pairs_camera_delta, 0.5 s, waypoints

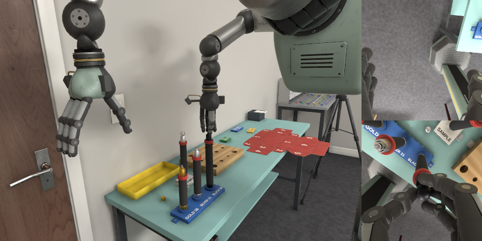R 114 34 936, 2 96 27, -9 -26 96, 13, tips 0 -14 144, 23 5 143, 0 17 147, -23 5 144. L -177 34 514, 4 97 26, 62 -23 75, 126, tips 0 76 145, 23 -74 147, 0 -74 147, -23 -74 147. Base. Camera 524, -4 -97 -26

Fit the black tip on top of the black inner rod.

R: position x=-3 y=+1 z=-1 rotation rx=+2.6 ry=+46.4 rz=+12.3 grip=-13 thumb thumb_x=+0 thumb_y=+10 thumb_z=-4 index index_x=+0 index_y=+1 index_z=+0 middle middle_x=+0 middle_y=-16 middle_z=-6 ring ring_x=+0 ring_y=+0 ring_z=-1 | L: position x=+0 y=+0 z=+0 | base forward=+0 left=+0 turn_left=+0.0
